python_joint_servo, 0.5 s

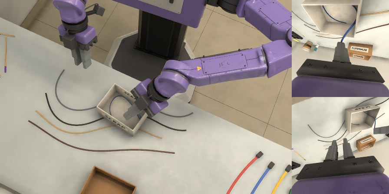R joints 147 49 58 128 -48 -74 101, 427 -114 986, 34 20 -92, 13 96 25, 20. L joints 126 48 60 119 -73 -48 56, 514 67 930, 43 -45 -78, 52 83 -20, 0. Torso joints 627. Camera 846 187 1979, -36 -8 -93, -34 94 5
right.servo_j([2.568, 0.855, 1.004, 2.232, -0.833, -1.299, 1.767])
right.gripper.move(0.020)
left.servo_j([2.194, 0.830, 1.054, 2.082, -1.280, -0.836, 0.986])
left.gripper.move(0.000)
torso.move(0.627)

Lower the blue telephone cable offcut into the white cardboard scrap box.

right.servo_j([2.568, 0.855, 1.005, 2.231, -0.830, -1.300, 1.765])
left.servo_j([2.189, 0.497, 1.073, 1.982, -1.231, -0.936, 1.057])
